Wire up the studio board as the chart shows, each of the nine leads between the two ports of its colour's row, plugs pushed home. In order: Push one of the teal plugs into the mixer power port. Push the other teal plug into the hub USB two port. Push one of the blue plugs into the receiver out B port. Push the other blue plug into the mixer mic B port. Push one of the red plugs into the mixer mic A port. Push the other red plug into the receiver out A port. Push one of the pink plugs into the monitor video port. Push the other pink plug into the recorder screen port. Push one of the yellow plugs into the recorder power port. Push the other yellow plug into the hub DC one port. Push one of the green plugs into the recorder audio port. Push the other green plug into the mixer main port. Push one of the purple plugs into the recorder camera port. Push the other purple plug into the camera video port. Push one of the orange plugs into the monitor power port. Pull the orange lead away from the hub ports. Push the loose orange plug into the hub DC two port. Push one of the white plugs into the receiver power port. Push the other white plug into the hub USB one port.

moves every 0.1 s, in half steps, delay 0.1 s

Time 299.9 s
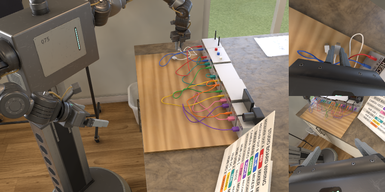C538 R449671442551566555574500432110e358597387 L540738669496597524599500517017e494632654

L553476476502608501500e481488510
L559492472500614500500e489492507
L555498475500614500500
L556498473499614497500
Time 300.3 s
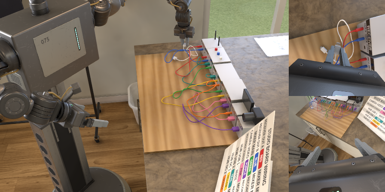C538 R449671441551566555574500432110e358597387 L551733664513597521583501444017e491630656

L552500474501610498500
L546502478501594498500
L540508482499576497500
L536522489499548497500
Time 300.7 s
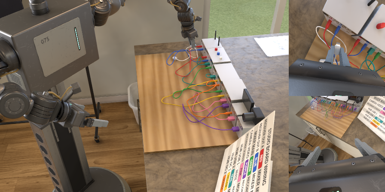C538 R449671441551566555574500432110e358597387 L561733660525597507525500403017e493630654

L529534495500524500500
L527540501500510500500
L525540500
L517532500
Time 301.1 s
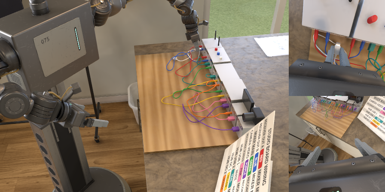C538 R449671441551566555574500432110e358597387 L567740659526597501507499400017e500636649

L510520501
L504510501
hold
hold
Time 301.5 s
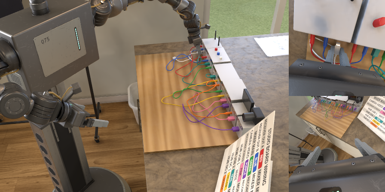C538 R449671441551566555574500432110e358597387 L569744659526597502508500400017e502638648

L500498500
hold
L503500499500500500490
L504500499
L506500500
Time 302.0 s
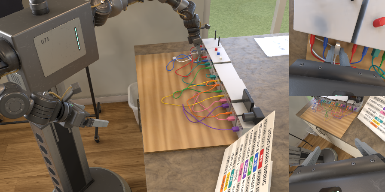C538 R449671441551566555574500432110e358597387 L569744659526597502508500400017e502639647

L510500501
L510500501
L511500500
L511500500
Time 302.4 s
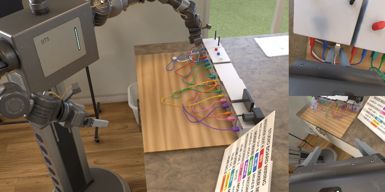C538 R449671441551566555574500432110e358597387 L571744659526597502508500400017e504640646

L513498500
L515498501
L516498502
L518500502
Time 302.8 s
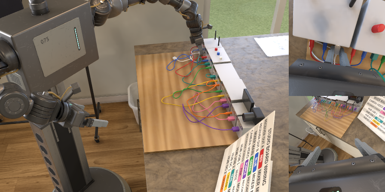C538 R449670441551566555574500432110e358597387 L572744659525597501508500400017e505641645

L521500501
L525500502
L527500503
L525500502
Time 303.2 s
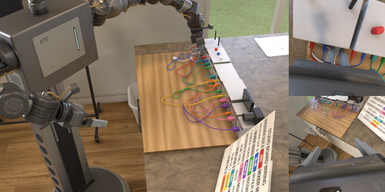C538 R449670441551566555574500432110e358597387 L574744659524597501508499400017e506642644

L504502499501500498500
hold
hold
hold
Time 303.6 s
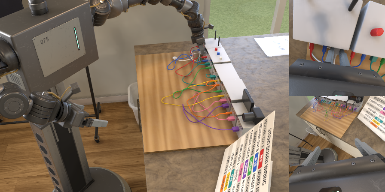C538 R449670441551566555574500432110e358597387 L574744659524597502508500400017e506642644

hold
hold
L501500496499500496500
L497500497
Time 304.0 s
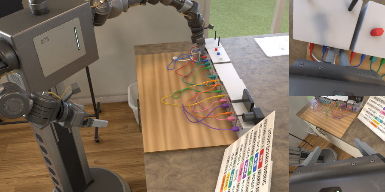C538 R449671441551566555574500432110e358597387 L574744659524597502508500400017e505642644

L495498496
L495498496500500500500
hold
L494498498
